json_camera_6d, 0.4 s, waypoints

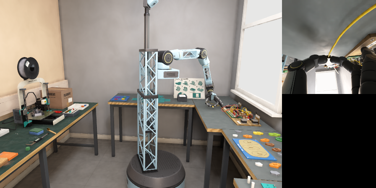R 810 136 2174, -5 84 -54, 97 -9 -22, 6, tips 0 -16 159, 30 105 172, 0 13 160, -30 95 177. Base. Camera 635, 0 -98 -21
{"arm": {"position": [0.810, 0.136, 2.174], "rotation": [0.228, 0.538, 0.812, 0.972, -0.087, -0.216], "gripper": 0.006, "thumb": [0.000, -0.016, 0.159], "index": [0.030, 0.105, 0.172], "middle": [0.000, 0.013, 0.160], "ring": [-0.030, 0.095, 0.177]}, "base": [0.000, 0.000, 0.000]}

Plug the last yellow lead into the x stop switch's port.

{"arm": {"position": [0.766, 0.108, 2.109], "rotation": [0.315, 0.411, 0.855, 0.937, 0.007, -0.349], "gripper": 0.000, "thumb": [0.000, -0.002, 0.149], "index": [0.030, 0.099, 0.175], "middle": [0.000, -0.008, 0.147], "ring": [-0.030, 0.094, 0.177]}, "base": [0.000, 0.000, 0.000]}
